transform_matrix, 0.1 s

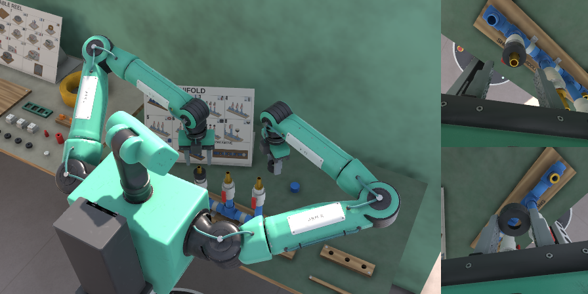R 437 -219 267, 1 1 -100, -67 -75 -1, 41. L 360 15 246, 0 1 -100, 49 -87 -1, 57. Base. Camera -547 -645 1443, 59 37 -71, 49 -87 -5
right matrix: 0.746 -0.666 0.009 0.437 -0.666 -0.746 0.007 -0.219 0.002 -0.011 -1.000 0.267; gripper: 0.041
left matrix: 0.870 0.492 -0.004 0.360 0.492 -0.870 0.014 0.015 0.003 -0.014 -1.000 0.246; gripper: 0.057
base: 0.000 0.000 0.000

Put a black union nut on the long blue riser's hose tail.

right matrix: 0.747 -0.665 0.000 0.401 -0.665 -0.747 0.006 -0.219 -0.004 -0.004 -1.000 0.296; gripper: 0.031
left matrix: 0.870 0.492 -0.003 0.360 0.492 -0.870 0.014 0.015 0.004 -0.014 -1.000 0.246
